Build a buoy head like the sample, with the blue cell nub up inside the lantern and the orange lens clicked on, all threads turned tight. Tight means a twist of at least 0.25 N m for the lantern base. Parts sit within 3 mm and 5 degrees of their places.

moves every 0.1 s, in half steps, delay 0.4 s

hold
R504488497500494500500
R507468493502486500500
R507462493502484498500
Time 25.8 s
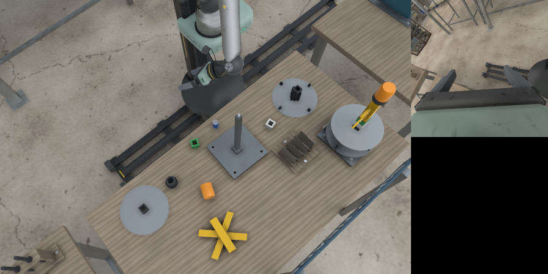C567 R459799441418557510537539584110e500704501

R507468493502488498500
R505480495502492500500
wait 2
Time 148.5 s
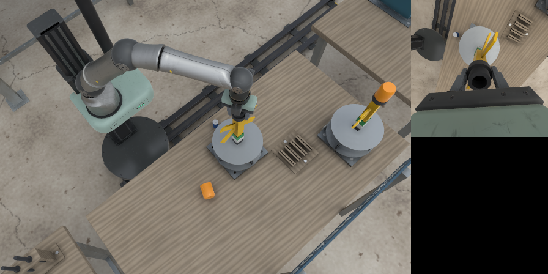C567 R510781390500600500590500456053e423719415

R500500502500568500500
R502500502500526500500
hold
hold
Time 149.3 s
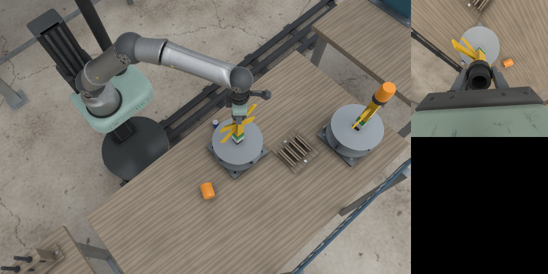C567 R510781390500600500499500400053e425719421

R498500498500482500500
R500500500500442500500
R500500500500408500500
R500500498500396500500
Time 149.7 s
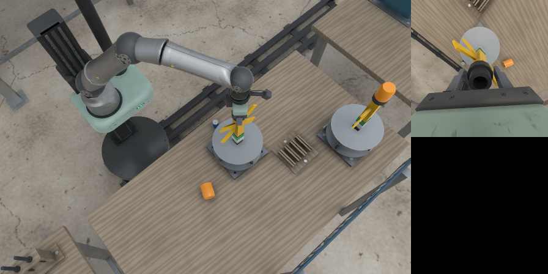C567 R511781390500600500499500400064e425719421

R500500500500396500500
R502500500500396500500
R502500500500394502500
R500500500500394502500
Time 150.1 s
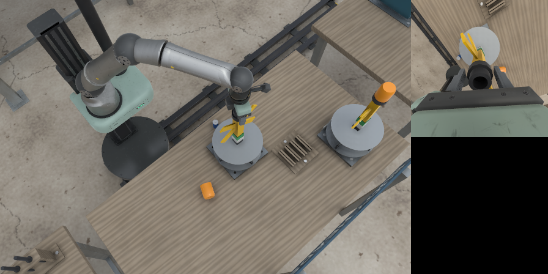C567 R511781390500600500538500408064e425719419

R500500500500396500500
R498500500500396500500
R500500500500396500500
R500500500500396500500
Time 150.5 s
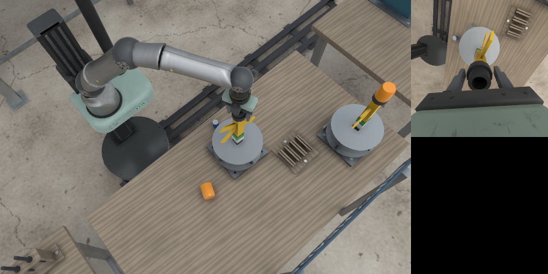C567 R511781390500600500593500464064e424719416

R500500500500396502500e497506476
R500502500500396502500
R500502500500396500500
R500500502500394500500
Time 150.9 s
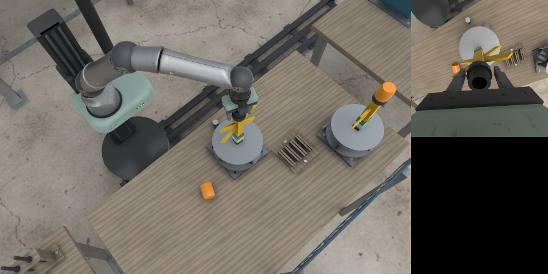C567 R511781390500600500591500542064e423719412

R500498500500394500500
R500500500500396502500
R498500500500396502500
R500502500500396500500
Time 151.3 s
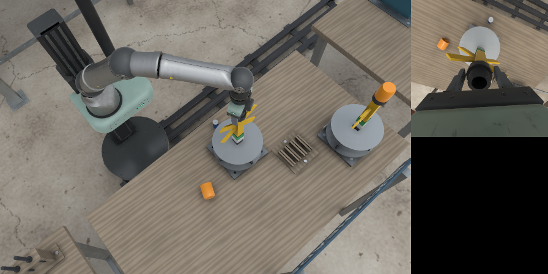C567 R511781390500600500533500594064e422720407

R500502498500396500500
R500500500500396500500
R500498500500394500500
R500500500500396500500
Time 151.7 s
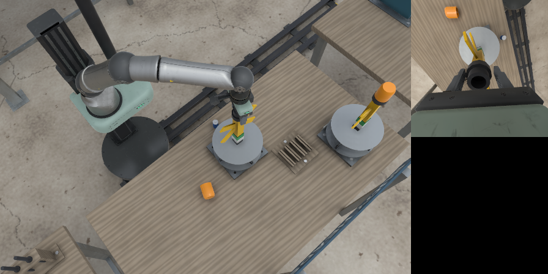C567 R511781391500600500454500589064e421721404

R500502500500396502500e501516476
R500500500500396502500
R500498500500412500500
R500500500500452500500
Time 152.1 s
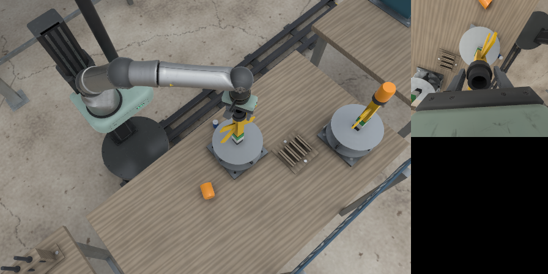C567 R510781390500600500404500529064e420723400

hold
hold
R500500500500500500486
hold
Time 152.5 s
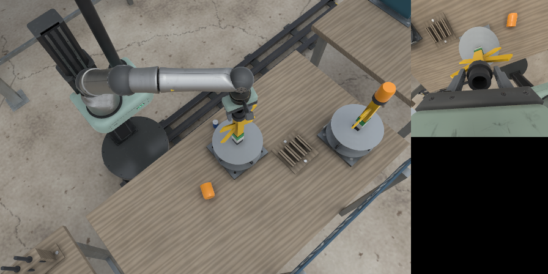C567 R510781390500600500410500456064e420725395

hold
hold
R500500502500504500500
R500500502500538500500
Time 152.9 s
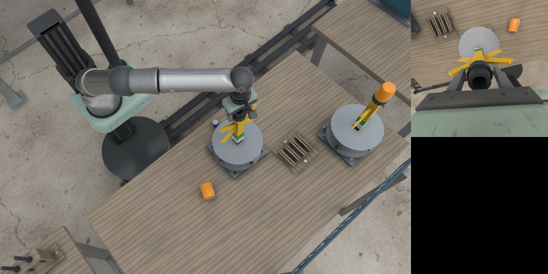C567 R510781390500600500413499450055e420726395

R500500502500578498500
R500500502500600498500
R500500502500604498500
R500500502500604498500
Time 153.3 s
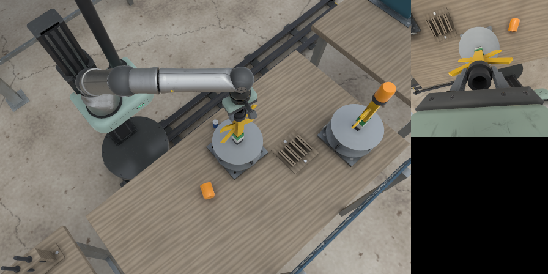C567 R510781390500600500411499454054e420726395

R500500502500606498500
R500500502500606498500
R500500502500604498500
R500500502500604498500
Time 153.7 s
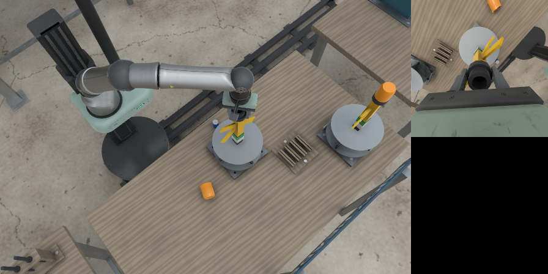C567 R510781390499600500404499527054e421724399

R500500502498606500500
R500500502498606500500
R500500502498604500500e500494514
R500500502498604500500
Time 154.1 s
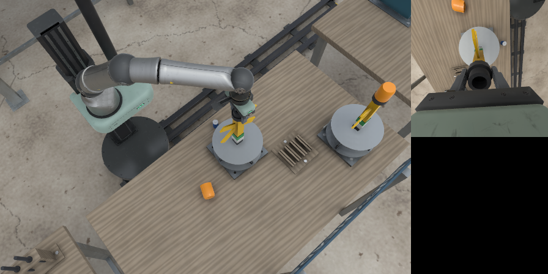C567 R511781390500600501453499588054e421722403

R500500502498606500500
R500500502498606500500
R500500502498604500500
R500500502498604500500
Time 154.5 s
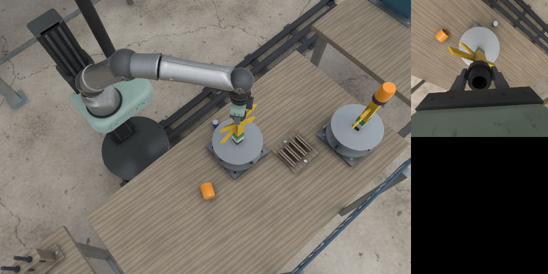C567 R511781390500600501531499595054e422721407

R500500502498604500500
R500500502498606500500
R500500502500606500500
R500500502500604500500
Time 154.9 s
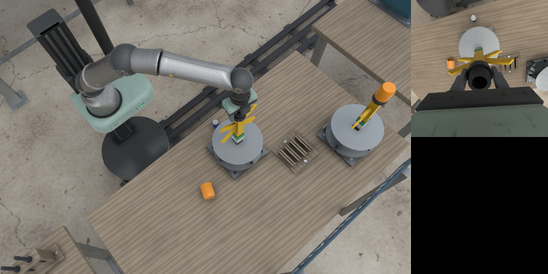C567 R511781390500600501590499543054e422719411

R500500502500604500500
R500500502500604500500
R500500502500604500500
R500500502500606500500
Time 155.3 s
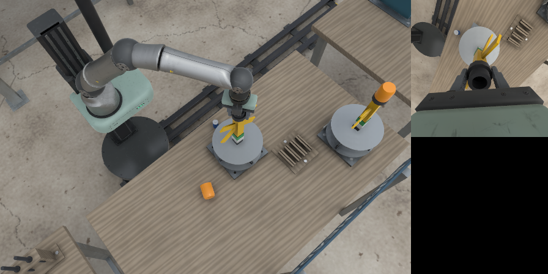C567 R511781390500600500594500465054e423719415

R500500502500602500500
R500500502500568500500
R500500502500526500500
hold
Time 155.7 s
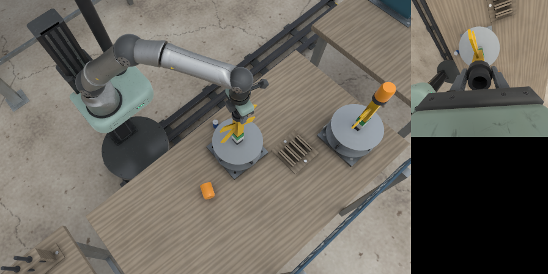C567 R510781390500600500540500408054e425719419

hold
R500500502500500500511
hold
R500500500
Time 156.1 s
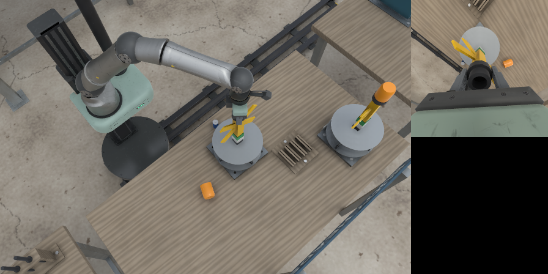C567 R510781390500600500500500400054e425719422

hold
R500500498500484500500
R500500500500444500500
R500500500500410500500
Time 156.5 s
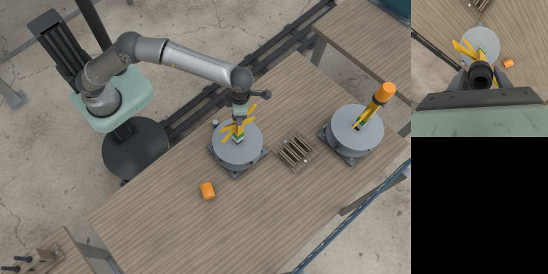C567 R511781391500600500499500400065e425719422

R500500500500398500500
R500500500500398500500e492502475
R500500498500398500500
R500498498500398500500
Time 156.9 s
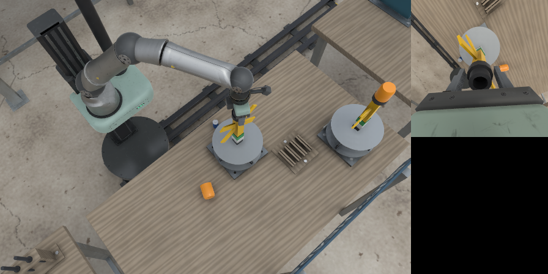C567 R511781391500600500528500404065e425719421

R500498502500398502500
R500500502500398502500
R500502500500398500500
R500502500500398500500
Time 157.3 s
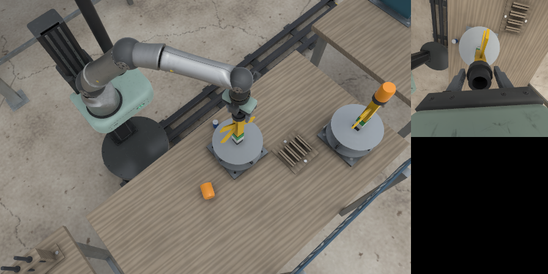C567 R510781390500600500588500452065e423719416

R500500500500398500500
R500500498500398502500
R500500500500398502500
R500502502500398500500
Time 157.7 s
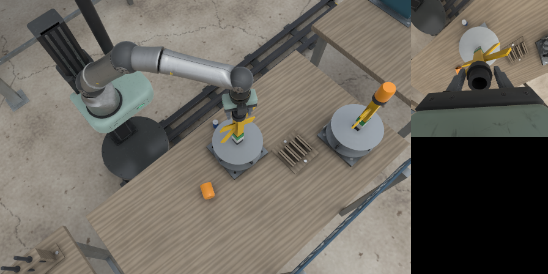C567 R510781390500600500596500528065e423719413

R500500500500398500500
R500498500500398500500
R500500500500398502500
R498500500500398502500
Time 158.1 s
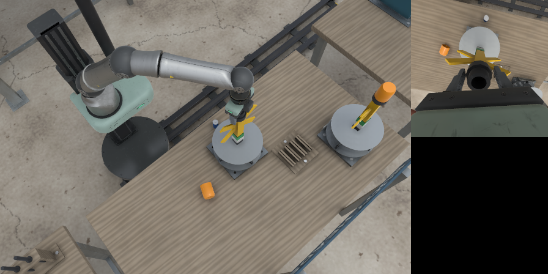C567 R511781390500600500548500588065e422720409

R500502500500398500500
R500502500500398500500
R500500500500398500500
R500500500500398500500e496510474
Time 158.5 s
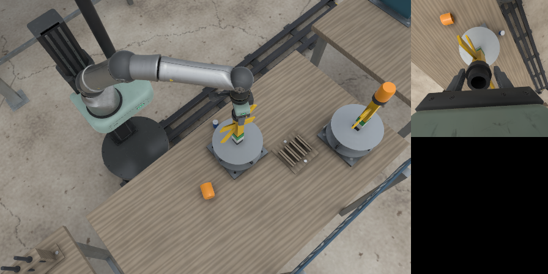C567 R510781391500600500472500596065e421721405

R500500500500398500500
R500500498500416500500
R500498500500456500500
hold
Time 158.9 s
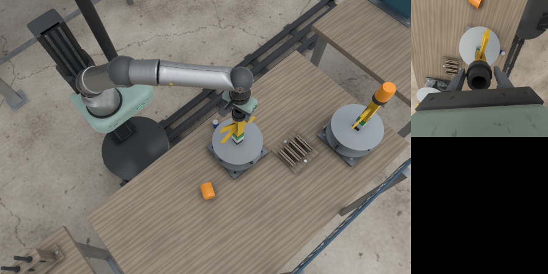C567 R510781390500600500412500548065e421722401

R500500500500498500500
R500502500500500500460
R500500500500500500460
R500500500500500500490
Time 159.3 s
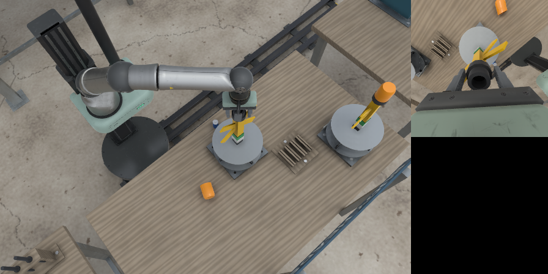C567 R510781390500600500400500501065e420724398

R500500500500500500490
R500500500500504500490
R500500500500536500500
R500500500500576500500
R500500500500596500500
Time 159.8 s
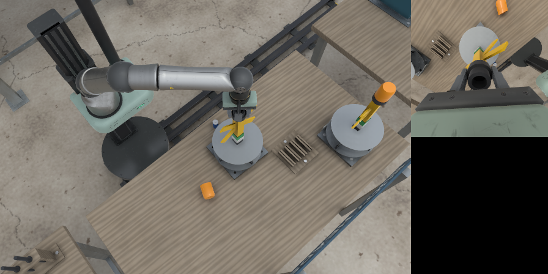C567 R511781390500600500400500500053e420724398

R498500500500602500500
R498500500500602500500
R498500500500600500500
R498500500500602500500
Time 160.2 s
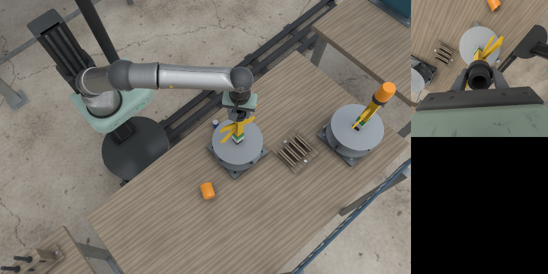C567 R511781390500600500404500529053e420723399

R498500500500602500500
R498500502500602500500
R498500502500602500500
R498500502500600500500
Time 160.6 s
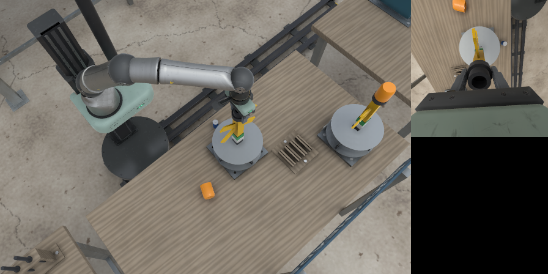C567 R511781390500600500452500588053e421722404

R498500502500600500500
R498500502500602500500
R498500502500602500500
R498500502500602500500
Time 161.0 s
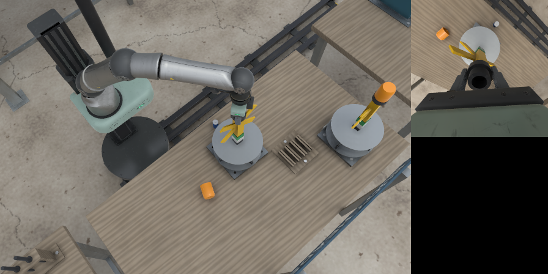C567 R511781390500600500528500596053e422721408

R499500504498602500500e500494512
R499500504498600500500
R499500504498598500500
R501500504498566500500
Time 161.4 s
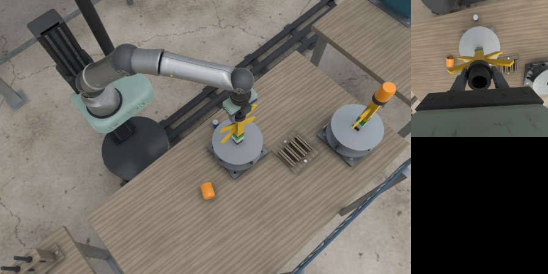C567 R511781390500600500587500549053e423720411

R501500504498526500500
hold
hold
R501500504498510500500
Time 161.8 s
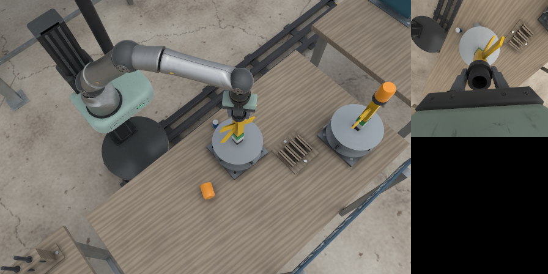C567 R510781390500600501597500474053e423719414

R501500504498522500500
R501500504498528500500
R501500504498528500500
R501500504498528500500
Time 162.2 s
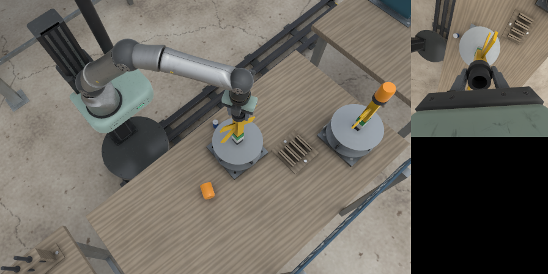C567 R510781390500600501593500463053e424719415

R501500504498528500500
R501500504498528500500
R501500504498528500500
R503500504500530500500
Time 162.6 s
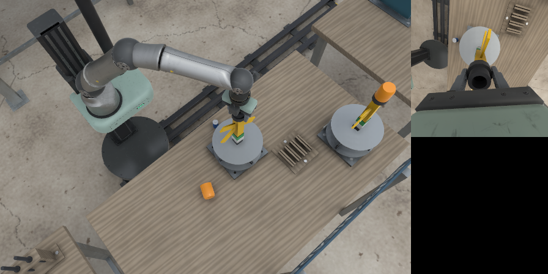C567 R510781390500600501584500445053e424719416

R503500504500528500500
R503500504500518500500
hold
hold
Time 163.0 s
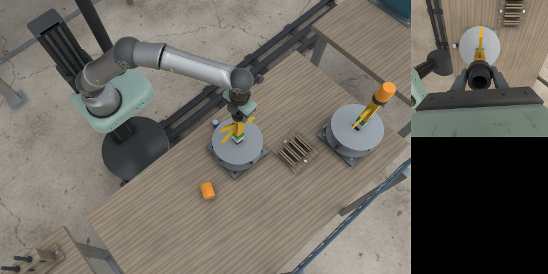C567 R510781390500600500570500429053e424719417

R500500500500500500500
hold
hold
hold
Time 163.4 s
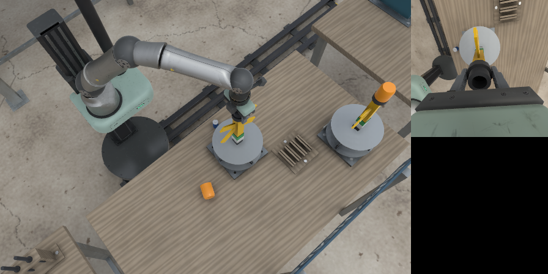C567 R510781390500600500561500420053e424719418

R500500502500500500521
hold
R500500500
hold
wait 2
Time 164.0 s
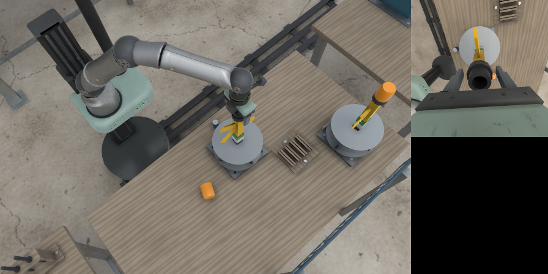C567 R510781390500600500560500420074e424719418

R502454500500502500500
R499414506
R480418527503506495500
R460442548507512491482
R445458564508518487500
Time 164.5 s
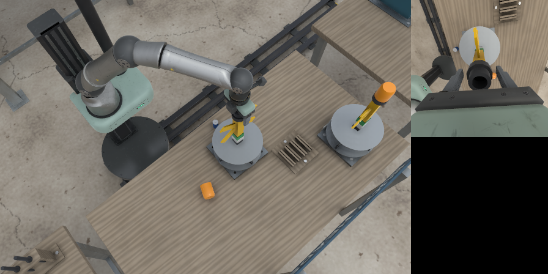C567 R510780390500600500560500420074e424719418

R440470573510520484500
R438486573510522482500
R441502569509526480500
R452528559509526479500
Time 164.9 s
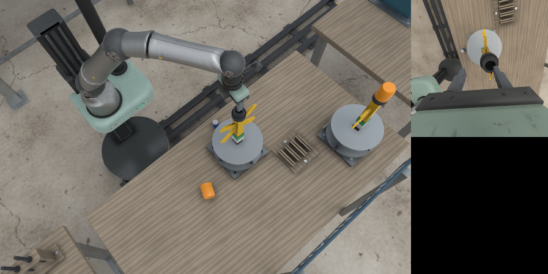C567 R505764397505600503554500416056e418713421

R464552547509526477500
R475574536509526477500
R482588527507526479500
R488598516505524479500
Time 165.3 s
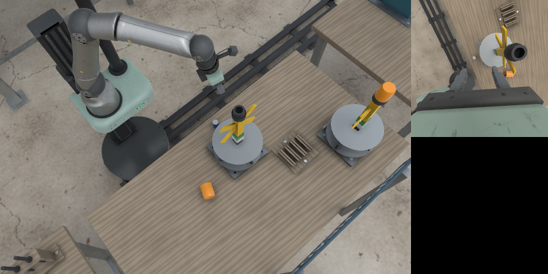C567 R491762413521598508538499408056e394700429

R493600509503522479500
R497600507501522480500
R501600504501520480500
R501596504501520482500
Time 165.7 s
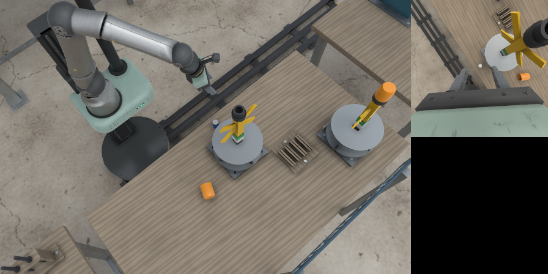C567 R486780420539592507519500402056e380696433

R500588502499518482500
R500578500498516484500
R499568496498516488500
R500562498498514488500e550526438
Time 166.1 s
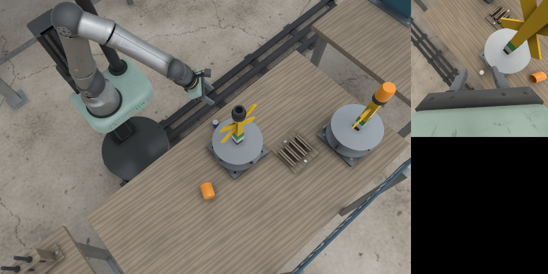C567 R486802422553585501502500400056e383697433

R500568500498514486500e561536433
R502582500498516484500e588554435
R503594504497518482500e609574440
R500600502497520480500e620594449
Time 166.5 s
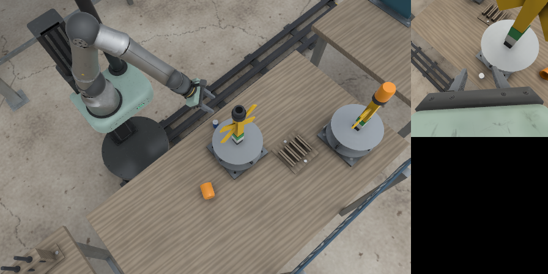C567 R485819422561579493490499401056e393700425

R498592498495520480500
R498572500494516485500
R500546500497510490500
R500520498
